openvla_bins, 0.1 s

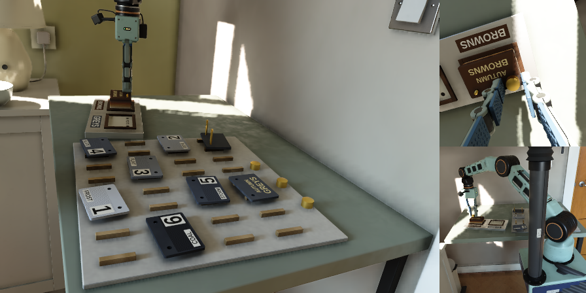R -263 -181 1034, -10 92 37, -21 -38 90, 29. Base. Camera 319, 11 -92 -37

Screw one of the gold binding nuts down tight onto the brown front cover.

128 128 128 133 85 111 53 128 128 128
